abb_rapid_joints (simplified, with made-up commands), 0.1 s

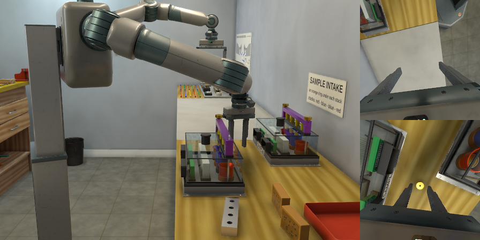R joints 68 30 -87 85 71 -80 -26, 645 -172 48, 0 0 -100, -99 15 0, 50. L joints 111 28 -123 67 116 -78 93, 749 276 327, 0 0 -100, -89 46 0, 128. Torso joints 863. Base. Camera -164 -1388 483, 39 89 -22, 92 -40 0
T_ROB_R: MoveAbsJ [68.1,30.5,-87.0,85.4,71.5,-80.1,-25.5], v10, fine, tool0;
T_ROB_R: g_MoveTo 49.6;
T_ROB_L: MoveAbsJ [111.3,28.3,-122.7,66.7,116.3,-77.9,93.1], v10, fine, tool0;
T_ROB_L: g_MoveTo 128.0;
Set_torso [863.0];
Set_base [0.0,0.0,0.0];

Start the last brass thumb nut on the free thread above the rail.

T_ROB_R: MoveAbsJ [67.7,30.4,-87.1,85.2,71.2,-79.7,-25.6], v20, fine, tool0;
T_ROB_L: MoveAbsJ [111.3,28.2,-122.7,66.7,116.3,-78.0,93.1], v10, fine, tool0;
